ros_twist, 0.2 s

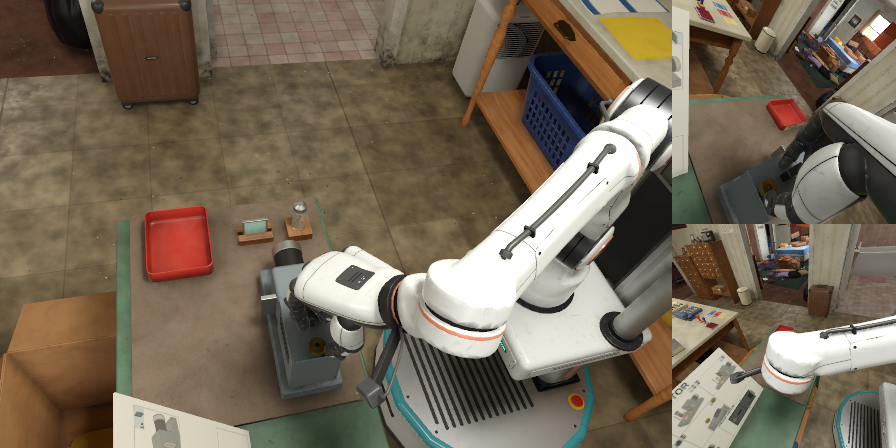R 619 140 200, 3 -6 -100, 55 -84 6, 18, tips 22 40 177, 22 95 178, 9 61 106, -14 57 94, -30 56 85. Base. Camera 760 455 893, -25 -57 -78, -96 26 11

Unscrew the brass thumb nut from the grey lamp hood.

twist: {linear: {x: 0.000, y: 0.003, z: -0.060}, angular: {x: 0.00, y: 0.00, z: 0.00}}
gripper: {position: 0.010}
thumb: {thumb_x: 0.001, thumb_y: 0.022, thumb_z: 0.000}
index: {index_x: 0.001, index_y: -0.021, index_z: 0.000}
middle: {middle_x: 0.000, middle_y: 0.000, middle_z: 0.000}
ring: {ring_x: 0.000, ring_y: 0.000, ring_z: 0.000}
little: {little_x: 0.000, little_y: 0.000, little_z: 0.000}
cmd_vel: {linear: {x: 0.000, y: 0.000}, angular: {z: 0.00}}
